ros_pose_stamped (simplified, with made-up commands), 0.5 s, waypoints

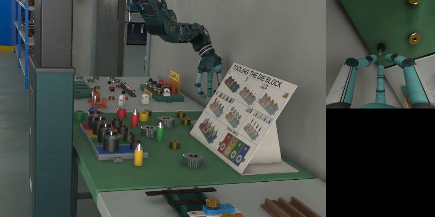R 520 281 891, 7 0 -100, -58 82 -4, 22, tips 0 -19 153, 18 10 153, -16 9 153. Base. Camera -296 -1561 1296, 31 92 -23, 95 -31 6
pose: {position: {x: 0.5203, y: 0.2810, z: 0.8909}, orientation: {x: -0.302, y: 0.953, z: -0.009, w: 0.034}}
gripper: {position: 0.0224}
thumb: {thumb_x: 0.0000, thumb_y: -0.0193, thumb_z: 0.1526}
index: {index_x: 0.0176, index_y: 0.0101, index_z: 0.1527}
middle: {middle_x: -0.0164, middle_y: 0.0094, middle_z: 0.1526}
base: {forward: 0.0000, left: 0.0000, turn_left: 0.000}

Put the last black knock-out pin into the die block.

pose: {position: {x: 0.5191, y: 0.2743, z: 0.8579}, orientation: {x: -0.302, y: 0.953, z: -0.009, w: 0.033}}
gripper: {position: 0.0228}
index: {index_x: 0.0175, index_y: 0.0095, index_z: 0.1526}
middle: {middle_x: -0.0167, middle_y: 0.0092, middle_z: 0.1527}
